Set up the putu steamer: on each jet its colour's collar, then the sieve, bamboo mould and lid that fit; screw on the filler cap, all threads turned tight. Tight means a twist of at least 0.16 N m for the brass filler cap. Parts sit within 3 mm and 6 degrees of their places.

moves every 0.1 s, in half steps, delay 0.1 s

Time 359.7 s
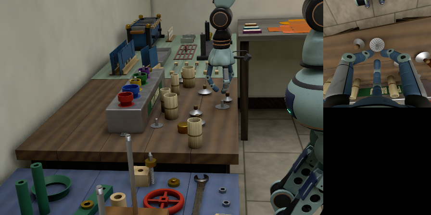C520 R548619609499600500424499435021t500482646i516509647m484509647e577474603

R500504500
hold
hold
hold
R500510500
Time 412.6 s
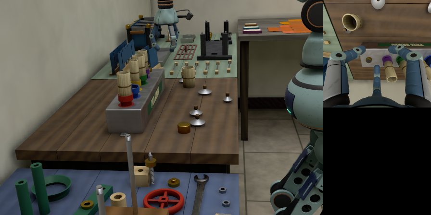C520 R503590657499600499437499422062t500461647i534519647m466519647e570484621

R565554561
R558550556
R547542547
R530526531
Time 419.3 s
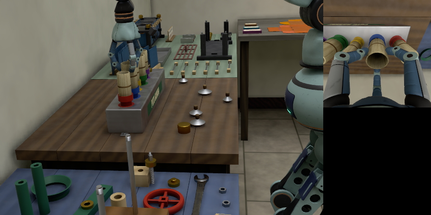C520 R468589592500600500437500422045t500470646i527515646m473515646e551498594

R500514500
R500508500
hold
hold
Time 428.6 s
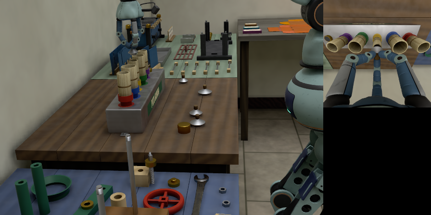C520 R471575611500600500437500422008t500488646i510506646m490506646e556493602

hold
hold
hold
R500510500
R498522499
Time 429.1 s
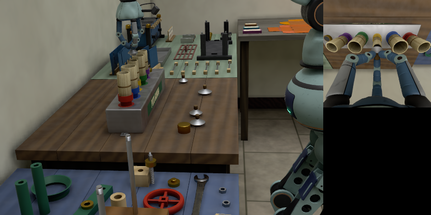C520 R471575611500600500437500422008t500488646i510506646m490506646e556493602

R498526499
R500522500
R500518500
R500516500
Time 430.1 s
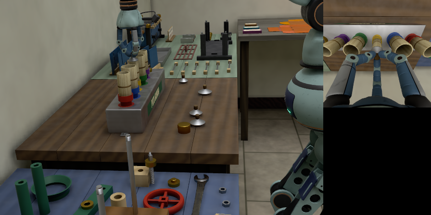C520 R471582611500600500437500422008t500488646i511506646m490506646e554495602

Rt500497500i503502500m497502500
R500502500t500495500i504503500m496502500
Rt500492500i507504500m493504500
Rt500495500i505503500m495503500
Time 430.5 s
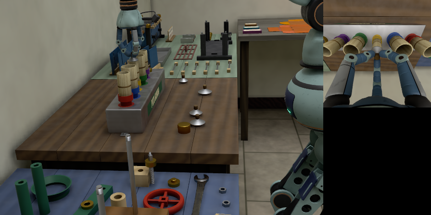C520 R471582611500600500437500422015t500484646i513508647m487507647e554495602

hold
R500498500
R500488500
R503474499
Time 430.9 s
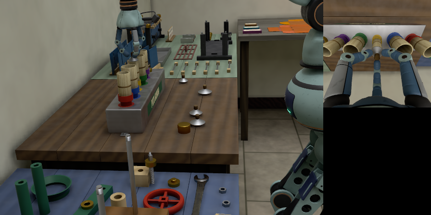C520 R471582611500600500437500422026t500479646i518510647m482510647e554495602

R518458495
R536452487
R562482477
R583522471
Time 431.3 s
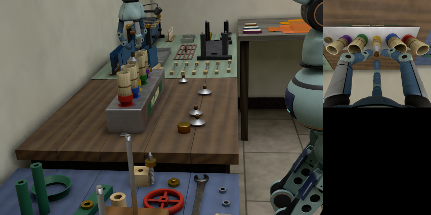C520 R475574609500600500437499422026t500479646i518510647m482510647e559489601

R590548470
R587558471
R582562473
R582566473
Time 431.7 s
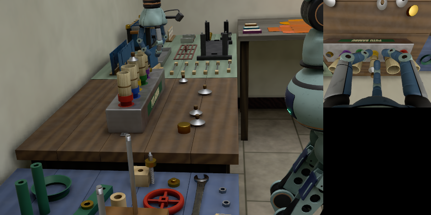C520 R493582603499600500437499422026t500479646i518510647m482510647e570479599

R579568474
R577570475
R572576475
R567578477
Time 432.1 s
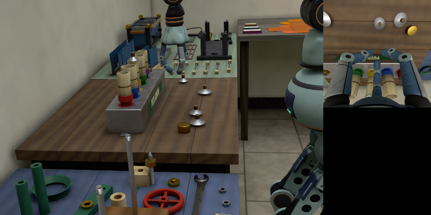C520 R510597598499600500437499422026t500479646i518510647m482510647e575475597

R554576482
R539566486
R521550492
R508530497
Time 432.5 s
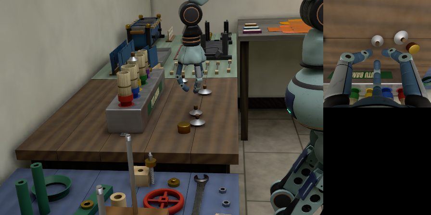C520 R522613594500600500437500422026t500479646i518510647m482510647e571478595

R502514501
R502506501
R500502500
hold
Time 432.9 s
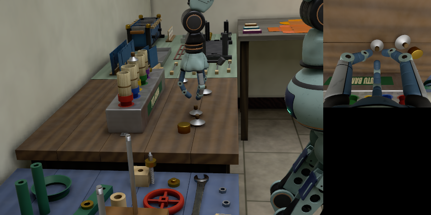C520 R523617593500600500437500422026t500479646i518510647m482510647e568480595

hold
R500512500
R500524500
R499536502
R499544502
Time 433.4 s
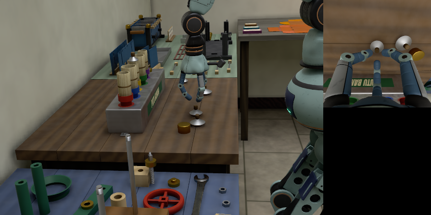C520 R523620593500600500437500422026t500479646i518510647m482510647e566482595

R500536500
R501522498
R500508500
hold
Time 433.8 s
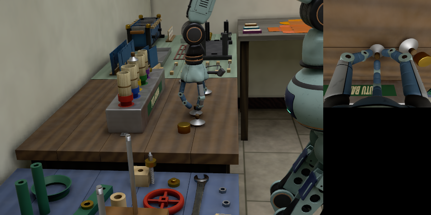C520 R523627593500600500437500422026t500479646i518510647m482510647e561486595

R500500500
hold
Rt500504500i496497500m504498500
hold
Rt500504500i495497500m504498500
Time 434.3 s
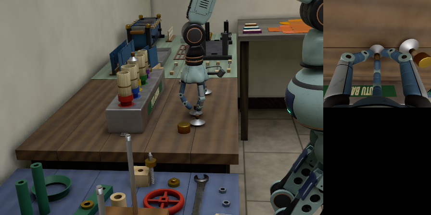C520 R523628593500600500437500422022t500481646i517509647m483510647e561486595

Rt500504500i495498500m505497500
Rt500504500i495498500
Rt500504501i495497500m505497500
Rt500504501i495497500m503499500
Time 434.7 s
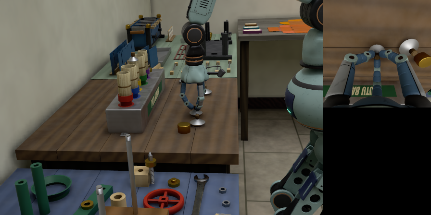C520 R523628593500600500437500422012t500486646i512507647m488507647e561486595

Rt500503498i495497497m505497497
Rt500508495i488493493m512493493
Rt500511492i484491488m516491489
R500498500t500509495i488493492m513493492
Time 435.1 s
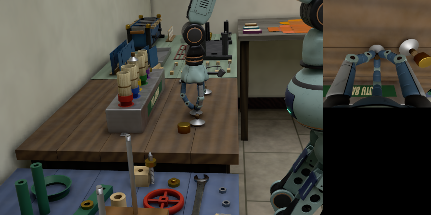C520 R523628593500600500437500422009t500487646i510506647m489506647e561486595

R496486498
R491472496
R475450491i487494493
R460430487t500510495i487493492
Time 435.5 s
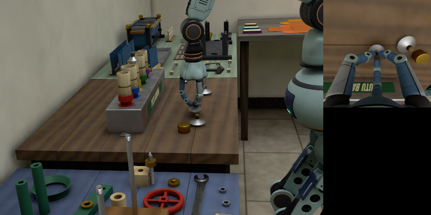C520 R521623593500600500437500422009t500487646i510505646m489506646e563485595

R445422482m513492492
R434418477i486493492
R426418474t500511494i485492491m514492491
R424422475t500512494i484492490m515491490
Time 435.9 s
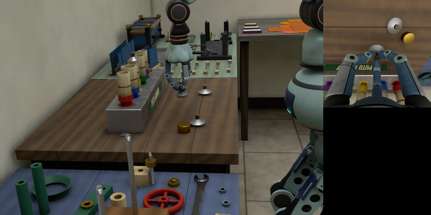C520 R509606588500600500437500422009t500487646i510506646m489506646e568480593

R422424474t500513493i483491489m517490489
R422426474
R423428472
R419426471
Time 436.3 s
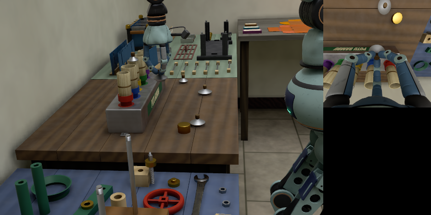C520 R492589583500600500437500422008t500487646i510505646m489506646e567481591

R418432473
R414436473
R416452472
R424470473
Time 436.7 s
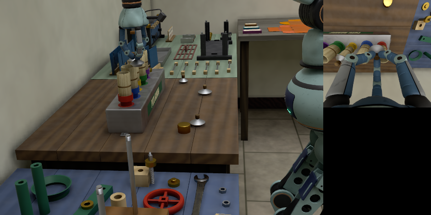C520 R474574576500600500437500422008t500487646i510505646m489506646e559489588

R451498483
R477516492
R492514499
R497508501
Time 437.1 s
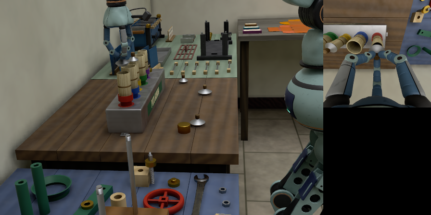C520 R465574573500600500437500422008t500487646i510505646m489506646e551499586

hold
hold
hold
R501510498
R501522498
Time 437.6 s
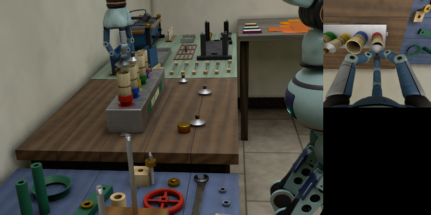C520 R465575573500600500437500422008t500487646i510505646m489506646e550500586

R501526498
R500522500
R500518500
R500514500
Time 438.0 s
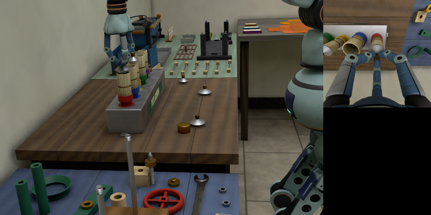C520 R465580573500600500437500422008t500487646i510505646m489506646e550500585

R500510500
hold
hold
Rt500510495i488493493m512492493
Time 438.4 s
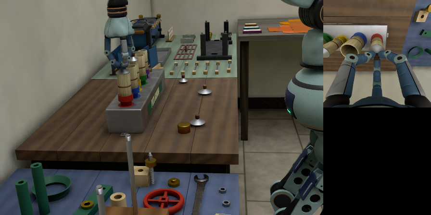C520 R465582573500600500437500422009t500487646i510506646m489506646e550501585

Rt500503499i496498498m504497498
Rt500499500i501501500m499501500
Rt500497500i503502500m497502500
Rt500495500i504502500m496502500
Rt500493500i507504500m494504500
Rt500495500m495503500
Ri504502500m497502500
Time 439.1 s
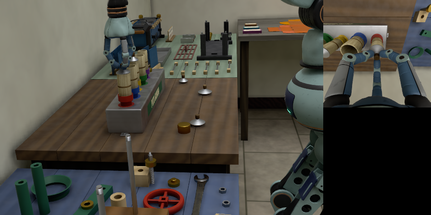C520 R465582573500600500437500422019t500482646i514508646m485508646e550501585

R500498500i501501500
R500486500
R503472499
R518458499
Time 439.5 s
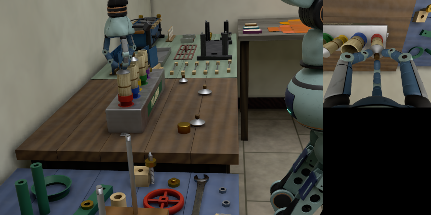C520 R465581573500600500437500422026t500479646i518510646m482510646e550501585

R540454498
R571484498
R590522498
R597548497
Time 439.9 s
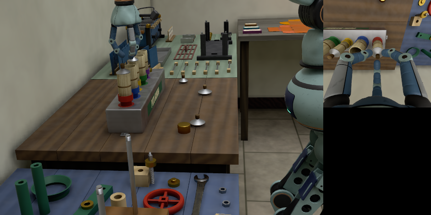C520 R474574573499600500437499422026t500479646i518510646m482510646e558491586

R593556497
R593564497
R589564497
R587568497
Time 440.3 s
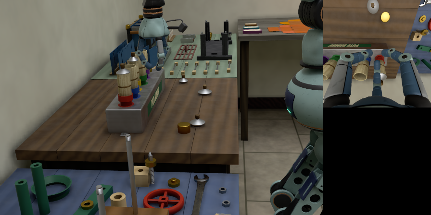C520 R494585572499600500437499422026t500479646i518510646m482510646e569480587

R584570498
R580574498
R575576498
R559574500
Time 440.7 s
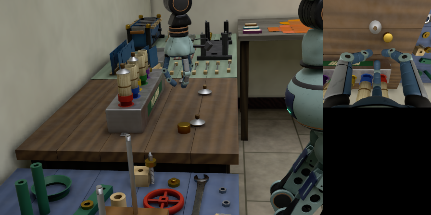C520 R512601572499600500437499422026t500479646i518510646m482510646e573477587

R544570500
R524550500
R512532499
R503516499
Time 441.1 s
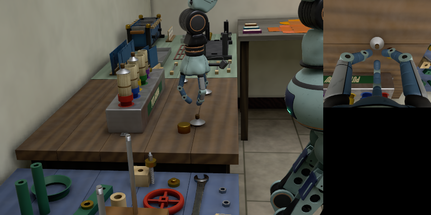C520 R522615572500600500437500422026t500479646i518510646m482510646e569480585

R500506500
hold
hold
R500512500
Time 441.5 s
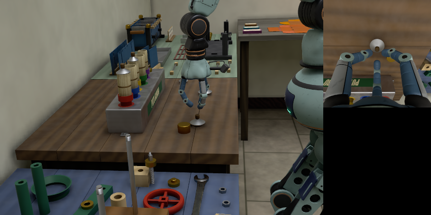C520 R523617572500600500437500422026t500479646i518510646m482510646e568481585

R500524500
R498538499
R498544499
R500536500
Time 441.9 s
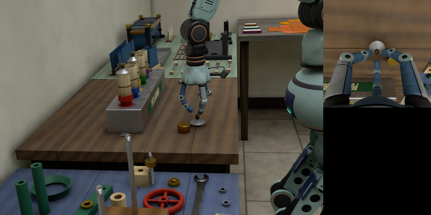C520 R522623572500600500437500422026t500479646i518510646m482510646e564484584

R502522501
hold
R500502500
hold
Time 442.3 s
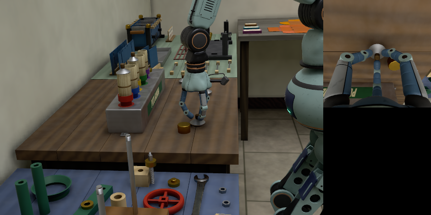C520 R523627572500600500437500422026t500479646i518510646m482510646e561487583

hold
Rt500504500i496498500m504498500
hold
Ri496498500
Rt500504501i496497500m504498500
Ri496498500m504498500
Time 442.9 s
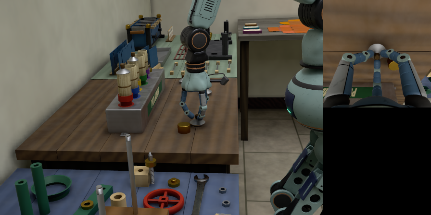C520 R523627572500600500437500422018t500483646i514509646m485508646e561487583

Rt500504500i496497500m504498500
Rt500505500i496497500m504497500
Rt500502500i499500500m501499500
Rt500506497i493496496m507496496
Rt500511494i486492491m514492491
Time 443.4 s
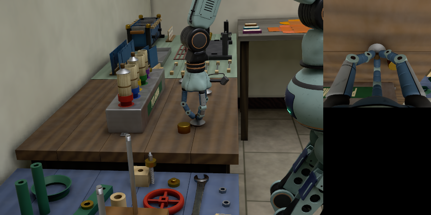C520 R523627572500600500437500422011t500486648i512507647m488507647e561487583

R499500502t500514492i482489488m518490488
R494492508
R486482518i483490489
R473464532
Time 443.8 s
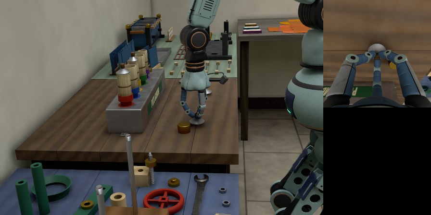C520 R522626573500600500437500422008t500488646i510506646m490506646e561487584

R460448546
R451436557
R448430563
R448428564
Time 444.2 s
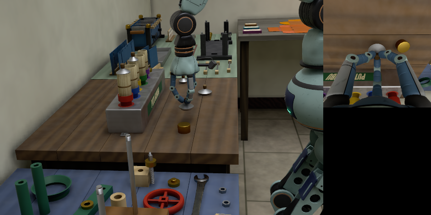C520 R513615583500600499437499422008t500488646i510506646m490506646e565483590

R446428564
R443428565
R446430564
R446430564
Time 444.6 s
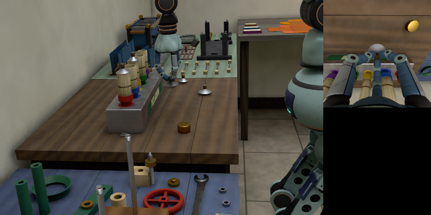C520 R501599597500600499437499422008t500488646i510506646m490506646e568480596

R447432562
R445430565
R445432565
R442434568
